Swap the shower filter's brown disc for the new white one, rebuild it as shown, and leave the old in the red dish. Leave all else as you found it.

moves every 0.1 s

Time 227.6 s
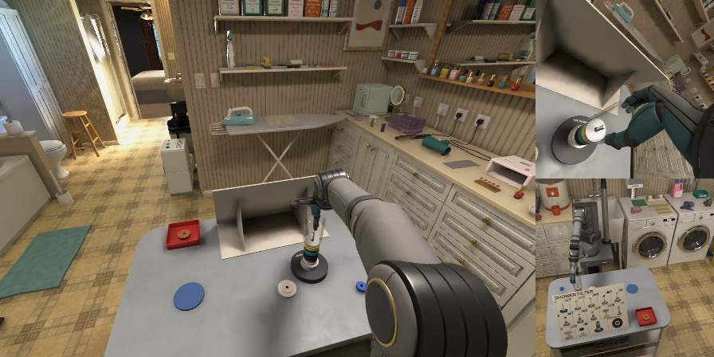C531 R534614385500600500514500599052t513507604i518572605m504572605e535553282

R501504500
R500504500
hold
hold
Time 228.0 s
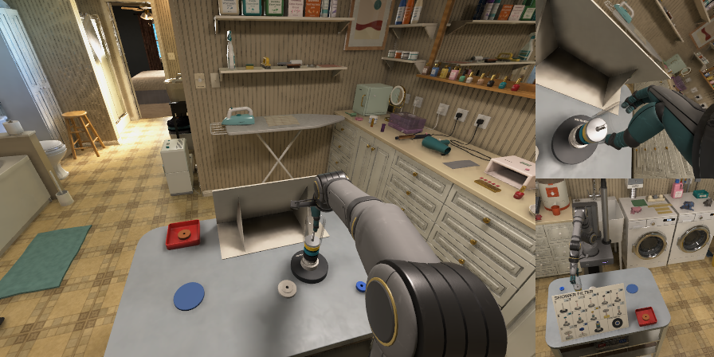C531 R534615385500600500514500599052t513507604i518572605m504572606e535553282

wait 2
R501505500
R501511500
R501520500
R500527500
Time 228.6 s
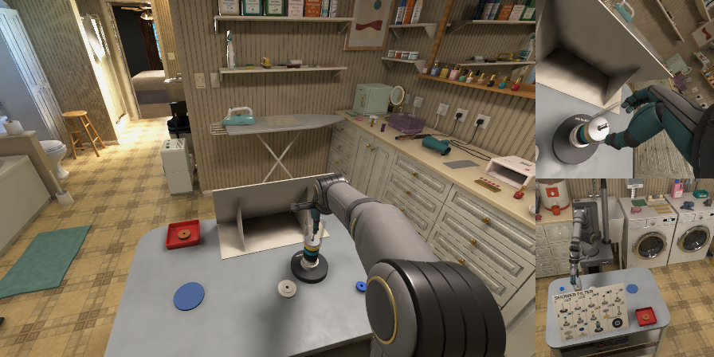C531 R534618385500600500514500599052t513507604i518572605m504572606e536553282

R500533501
R500538500
R500537500
R500532500
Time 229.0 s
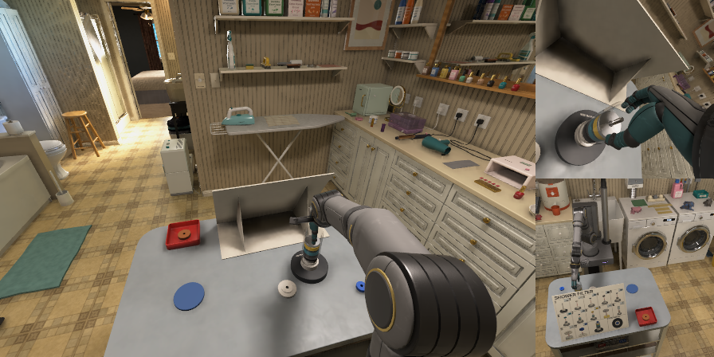C531 R534629385500600500514500599052t513507604i518572605m504572606e537554286

R500524500
R500516501
R501509500
R501504500
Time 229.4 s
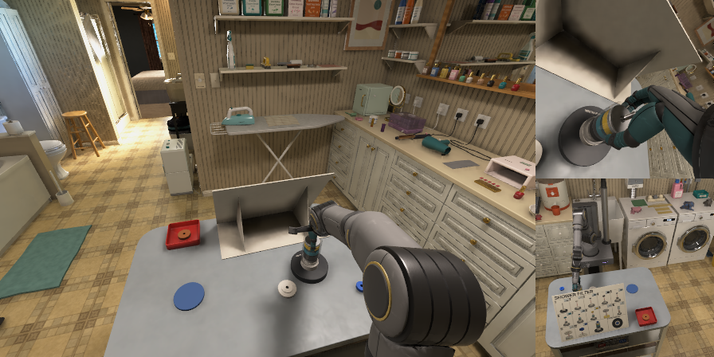C531 R534636385500600500514500599052t513507604i518572605m504572606e537555288

R501501500
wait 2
Rt501507500i500496500m500497500
Rt500501500i500500501m500499500
Rt500499500i500501500m500501500
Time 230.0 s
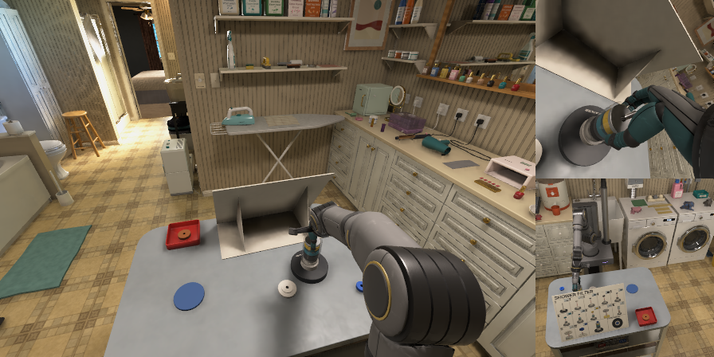C531 R534636385500600500514500599053t513506604i518572605m504572606e537555288

Rt500499500i500501500m500502500
Rt500498500i500502500m500503500
Rt500497500i500503500m500503500
Rt500493500i500506500m500506500
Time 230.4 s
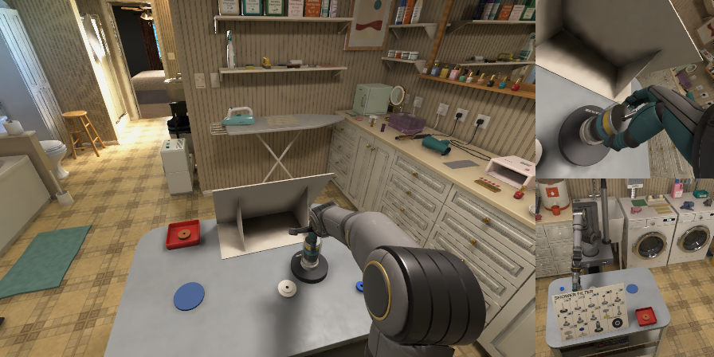C531 R534636385500600500514500599057t513505604i518574605m504574606e537555288

Rt500495500
Ri500503500m500503500
hold
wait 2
R500493500
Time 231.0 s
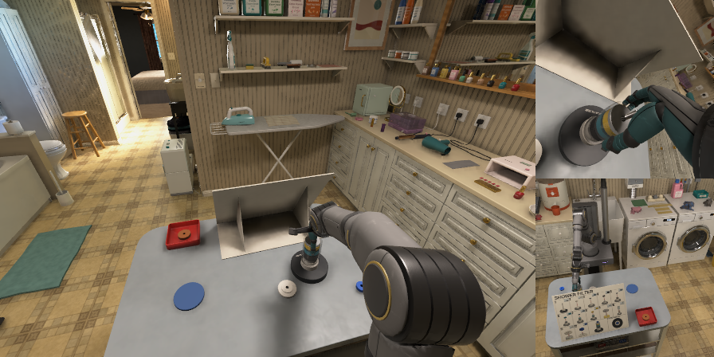C531 R534636385500600500514500599067t513499604i518579605m504579606e537555288

R500486500500499500500t500499500i500501500m500502500
R499477501500496500500
R498474500500494500500
R492477500500492500500
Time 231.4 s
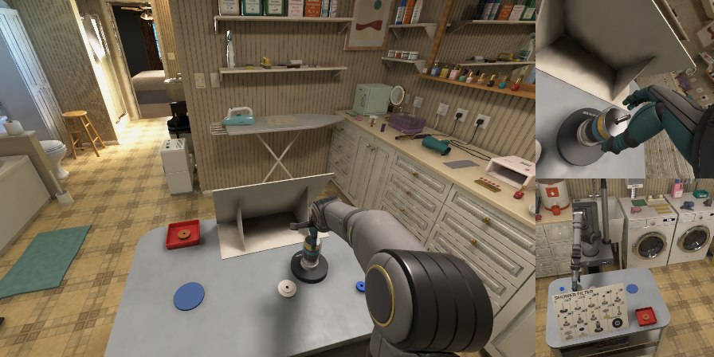C531 R534631385500600500511500599069t513498604i518580605m504581606e537554286

R484485498500490500500
R473498494499487500500
R466510489499483500500
R464521482500480500500e503499496
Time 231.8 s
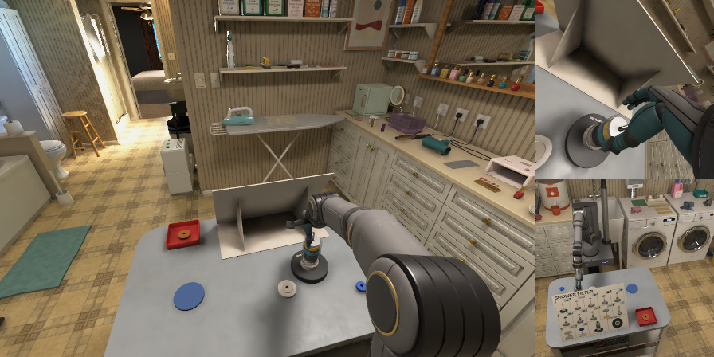C531 R528628384500600500501500600070t513498604i518580605m504581606e537554284

R466529476500477500500
R472536471500475500500
R478540468500474500500
R485544468500475501500
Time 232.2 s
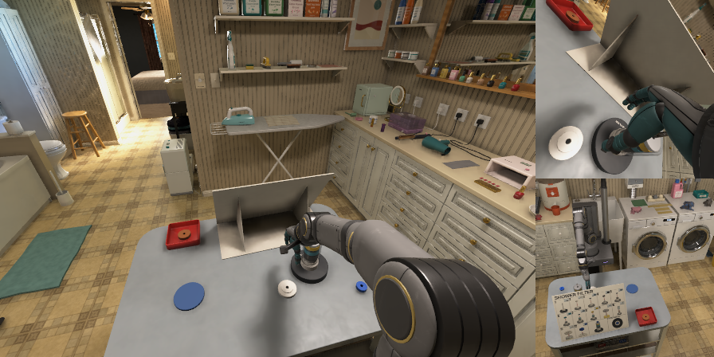C531 R517639375501600500472500596070t513498604i518580605m504581606e539554283

R490545470500476501500
R495543475500480501500
R497539482500484500500
R499530489499489500500
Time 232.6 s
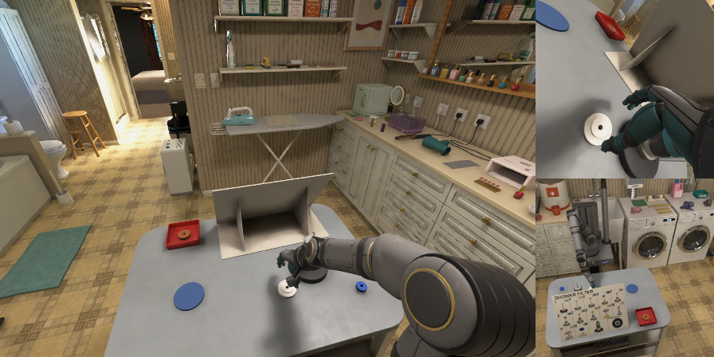C531 R514651367500600500452500588070t513498604i518580605m504581606e549557287

R499522494499493500500
R500513498
hold
hold
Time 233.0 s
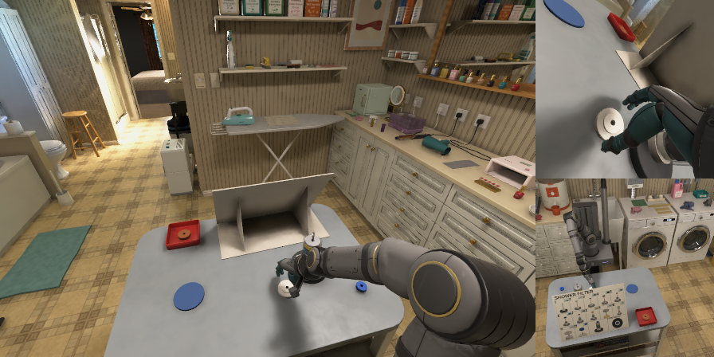C531 R514658365500600500445500583070t513498604i518580605m504581606e553560290

hold
hold
R500506500
R500513500
R500517500
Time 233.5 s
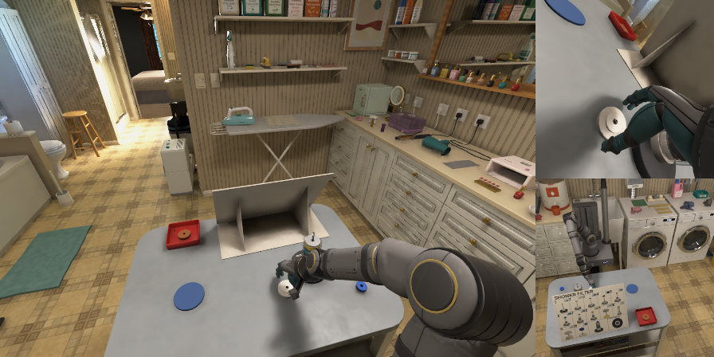C531 R514661365500600500445500583070t513498604i518580605m504581606e554561291

R500516500
R500510500
R500505500
hold
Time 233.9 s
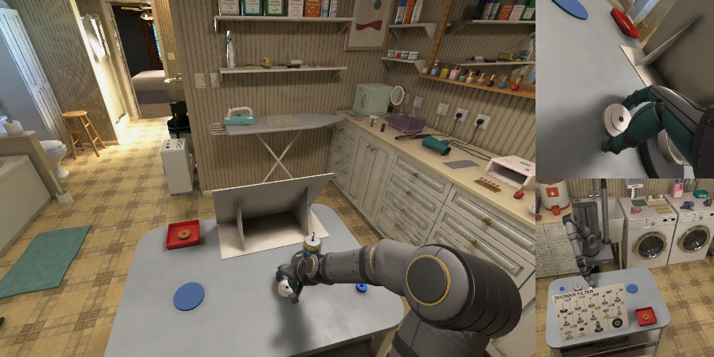C531 R514664365500600500445500583070t513498604i518580605m504581606e554562294

Rt500503500i500498500m500498500
Rt500509500i500492500m500492500
Rt500512500i500489500m500489500
Rt500512500i500489500m500488500
Rt500504500i500496500m500493500
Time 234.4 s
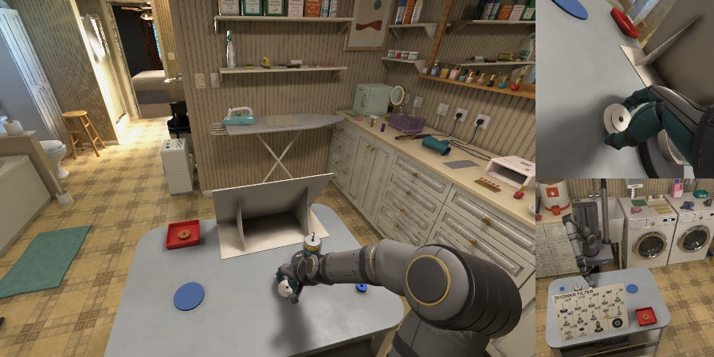C531 R514664365500600500445500583051t513508605i518571606m504572606e554562294

Rt499500500i499500500m500500499
Rt500506500i500497500m500499500
Rt500512499i500494499m500497499
Rt501515499i500491500m500496500
hold
Rt501514498i500490499m500494499
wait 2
